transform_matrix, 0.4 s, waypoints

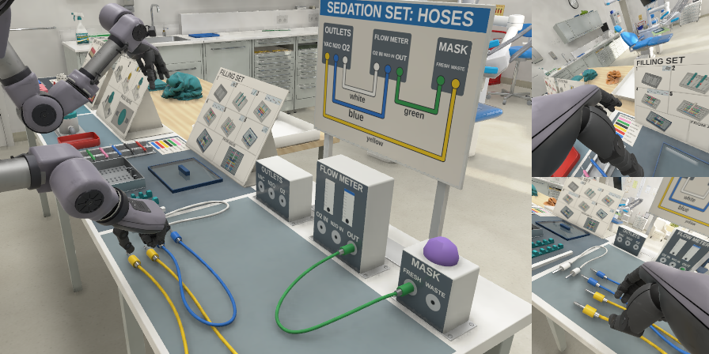R 218 -225 949, 4 30 -95, 100 6 6, 28, tips 15 25 124, 22 68 125, 5 69 125, -11 40 66, -27 38 60. L 516 321 1141, 20 -10 -97, -66 -75 -6, 96, tips 15 12 123, 26 -105 124, 5 -106 125, -16 -106 122, -40 -102 103. Base. Camera -50 -1010 1430, 54 74 -39, 81 -59 0
right matrix: -0.078 0.996 0.038 0.218 0.952 0.063 0.298 -0.225 0.295 0.060 -0.954 0.949; gripper: 0.028; thumb: 0.015 0.025 0.124; index: 0.022 0.068 0.125; middle: 0.005 0.069 0.125; ring: -0.011 0.040 0.066; little: -0.027 0.038 0.060
left matrix: 0.719 -0.664 0.205 0.516 -0.658 -0.746 -0.104 0.321 0.222 -0.060 -0.973 1.141; gripper: 0.096; thumb: 0.015 0.012 0.123; index: 0.026 -0.105 0.124; middle: 0.005 -0.106 0.125; ring: -0.016 -0.106 0.122; little: -0.040 -0.102 0.103
base: 0.000 0.000 0.000

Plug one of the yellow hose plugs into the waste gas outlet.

right matrix: -0.070 0.997 0.041 0.217 0.953 0.054 0.299 -0.184 0.295 0.060 -0.954 0.885; thumb: 0.014 0.025 0.124; little: -0.027 0.038 0.059
left matrix: 0.719 -0.664 0.205 0.516 -0.658 -0.746 -0.104 0.320 0.222 -0.060 -0.973 1.141
base: 0.000 0.000 0.001
